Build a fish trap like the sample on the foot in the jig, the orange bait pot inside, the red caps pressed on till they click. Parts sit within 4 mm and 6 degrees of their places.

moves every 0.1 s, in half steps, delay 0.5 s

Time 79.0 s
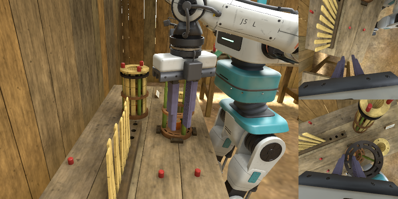C523 R527570476484598512557499582029e528486541 L518564365500600500594500533027e589514349

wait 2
R500508500
R502516499
R502520499
R500520500
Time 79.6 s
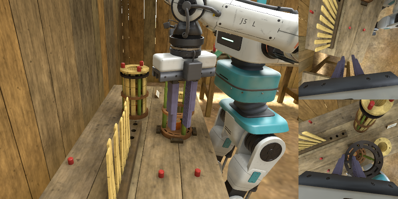C523 R527570476484598511557500582029e528487541 L518564365500600500594500533027e589514349

R501526502
R501532502
R500538500
R500542500
R500534500
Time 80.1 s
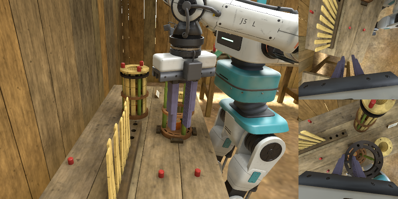C523 R527573476484598511557500582029e527489540 L518564365500600500594500533027e589514349

R500524500
R500512500
hold
hold
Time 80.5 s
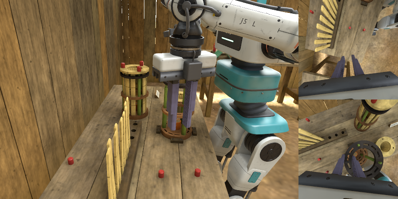C523 R527581476484598512557500582029e525493539 L518564365500600500594500533027e589514349

R500498500500500500514
hold
hold
R500500500
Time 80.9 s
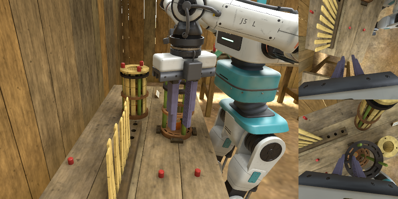C523 R527585476484598511557500583029e524494538 L518564365500600500594500533027e589514349

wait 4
R500498500
R500486500
R501472502
R503458510502496499500e510476520
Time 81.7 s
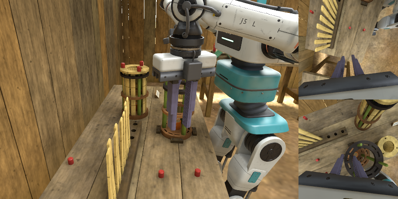C523 R527585476484598511557500582043e524494538 L518564365500600500594500533027e589514349

R510452523500488497511e514472535
R521458550499478496500
R533472578501468494500
R537482593501464494500
